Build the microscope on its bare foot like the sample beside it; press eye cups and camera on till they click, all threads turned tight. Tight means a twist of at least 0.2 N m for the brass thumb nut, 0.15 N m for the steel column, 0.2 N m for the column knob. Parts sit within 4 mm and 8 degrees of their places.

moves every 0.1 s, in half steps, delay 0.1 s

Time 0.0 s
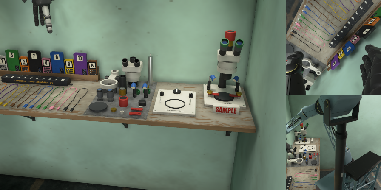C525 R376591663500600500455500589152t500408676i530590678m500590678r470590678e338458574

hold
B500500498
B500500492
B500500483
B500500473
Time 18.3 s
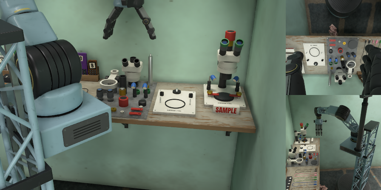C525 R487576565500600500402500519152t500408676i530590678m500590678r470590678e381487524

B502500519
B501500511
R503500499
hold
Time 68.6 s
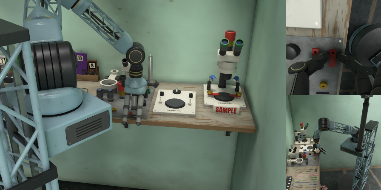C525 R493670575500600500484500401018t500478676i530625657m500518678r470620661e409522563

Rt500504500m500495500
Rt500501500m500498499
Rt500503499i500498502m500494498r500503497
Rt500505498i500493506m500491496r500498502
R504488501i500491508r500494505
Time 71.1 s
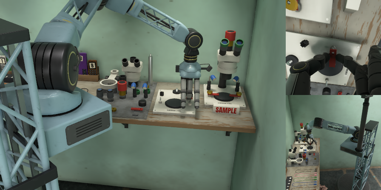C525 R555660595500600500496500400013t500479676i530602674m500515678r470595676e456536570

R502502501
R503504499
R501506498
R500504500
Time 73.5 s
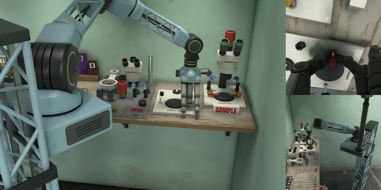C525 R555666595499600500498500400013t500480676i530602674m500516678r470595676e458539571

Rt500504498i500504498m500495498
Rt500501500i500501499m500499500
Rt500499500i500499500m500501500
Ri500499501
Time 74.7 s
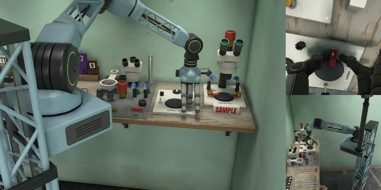C525 R555666595499600500498500400028t500473676i530618663m500525679r470614666e458539571

Rr500508493
Ri500505496
R500494500r500505496
R500478500
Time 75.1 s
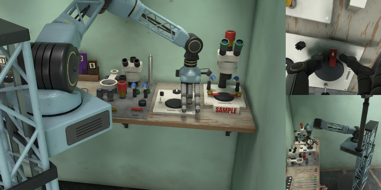C525 R555666595499600500498500400029t500473676i530623659m500525679r470620661e458539571

R488462498
R457448490500502500500
R420448486500504500500e418446491
R385458481500506500500e393446489
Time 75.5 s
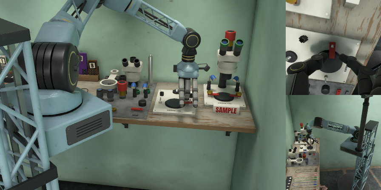C525 R547657594500600501496501400029t500473676i530625657m500525679r470625657e449531569

R367476479498508499500
R361490477498508499500
R361498477498508499500
R361506477497508501500
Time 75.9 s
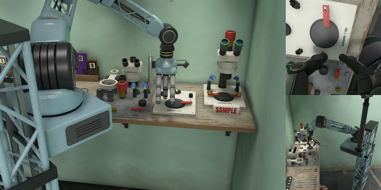C525 R524653590500600501491501400029t500473676i530625657m500525679r470625656e431523567

R367516479497508501500e399478474
R385532481499506502500e415498482
R414544485499504502500
R454546492
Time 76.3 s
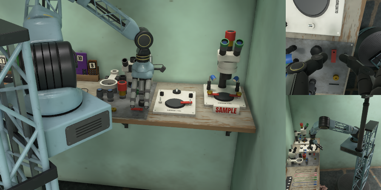C525 R497659586500600501486501401029t500473676i530625657m500525679r470625656e408520562

R484536496
R498518499500500500500
hold
hold
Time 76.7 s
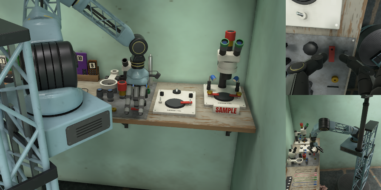C525 R495664586500600500486500401029t500473676i530625657m500525679r470625656e408522562

hold
R503514503
R502526505
R501534503
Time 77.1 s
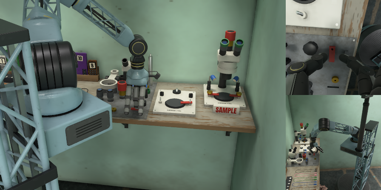C525 R495665586500600500486500401029t500473676i530625657m500525679r470625656e408522563

R502528501
R501516498
hold
R500500500
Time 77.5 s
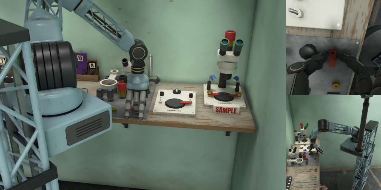C525 R495670587500600500486500401029t500473676i530625657m500525679r470625656e410526565

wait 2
Rt500504500m500495500
Rt500506500m500494500
Rm500494500
Rt500506500m500494500
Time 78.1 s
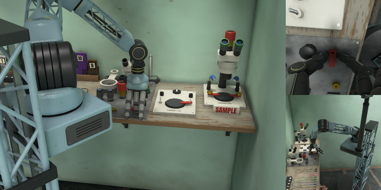C525 R495670587500600500486500401021t500477676i530625657m500521679r470625656e410526565

Rt500506500m500494500
Rt500506500m500494500
Rt500503499i500499501m500494498r500498501
Rt500505497i500495504m500490495r500494505
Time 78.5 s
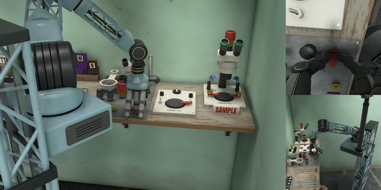C525 R495670587500600500486500401014t500481677i530625657m500518680r470625657e409526565

R501496498500504500500i500493506m500489495r500493506
R503484497500510500500i500493506m500490496r500492506
R507470492500524500500t500506498i500492506m500492497r500492506
R513464488498544499500i500492506r500492506
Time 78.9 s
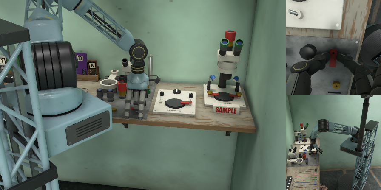C525 R495669586500600500483500401013t500480676i530619662m500516678r470618662e409525564

R519462483497562501500i500492506r500492505e491496497
R520462480499574502500i500492505r500492505e492498497
R523462479500578500500i500493504r500492505
R523462479500580500500i500496502r500492505
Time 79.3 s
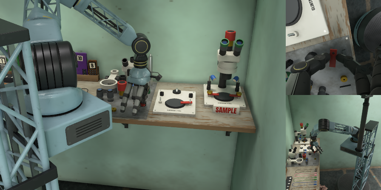C525 R499660583500600500441500419013t500480676i530607670m500516678r470607670e407523563

R522464480498580499500i500495503r500492505
R523464483498580499500i500494503r500493504e494504500
R523466489498580499500e495508502
R525466496500580500500e499510504
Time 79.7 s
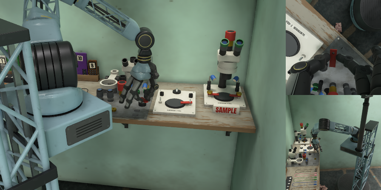C525 R503653579500600500407500463013t500480676i530601674m500516678r470598675e406523563

R528466504500580500500i500496502
R528466510500578500500
R528466517500578500500
R530466522500580500500
